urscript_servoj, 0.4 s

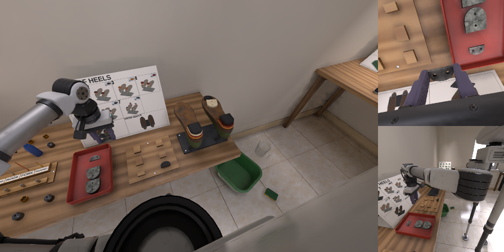R joints -76 99 88 111 81 89 145, 672 158 132, 0 0 -100, 1 100 0, 41. Torso joints 600. Base. Camera 242 -27 608, 60 -23 -76, -35 -94 0
servoj([-1.3305, 1.7203, 1.5281, 1.9434, 1.4152, 1.5605, 2.5331])
rq_move(160)
set_torso([0.600])
set_base([0.000, 0.000, 0.0000])

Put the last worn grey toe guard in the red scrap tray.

servoj([-1.4567, 1.6504, 1.6161, 1.8786, 1.5091, 1.5090, 2.7210])
rq_move(184)
set_base([0.000, 0.000, -0.0002])
